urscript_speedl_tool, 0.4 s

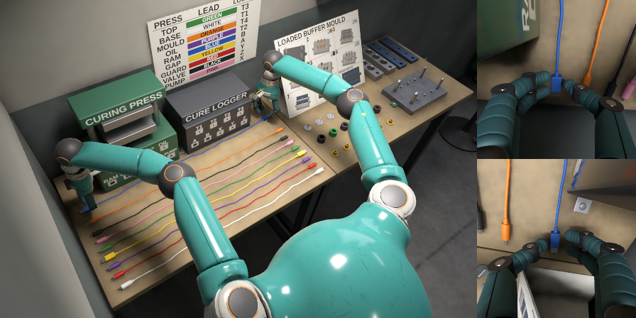R 146 981 1015, -2 100 3, -78 -3 63, 22, tips 0 -20 145, 12 19 146, -12 19 146. L -409 989 604, -5 100 -2, 59 1 -81, 17, tips 0 18 145, 12 -16 146, -12 -16 146. Base. Camera 1025, 4 78 62, 100 -5 0

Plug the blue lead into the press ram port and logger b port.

speedl(in_tool([-0.004, 0.000, 0.026, 0.00, 0.00, -0.01]), a=5) # right
rq_move(210) # right
set_thumb([0.000, 0.000, 0.000]) # right
set_index([0.000, 0.000, 0.000]) # right
set_middle([0.000, 0.000, 0.000]) # right
speedl(in_tool([-0.005, -0.003, 0.020, 0.00, 0.00, -0.03]), a=5) # left
rq_move(216) # left
set_thumb([0.000, 0.000, 0.000]) # left
set_index([0.000, 0.000, 0.000]) # left
set_middle([0.000, 0.000, 0.000]) # left
set_base([0.000, 0.000, 0.000])
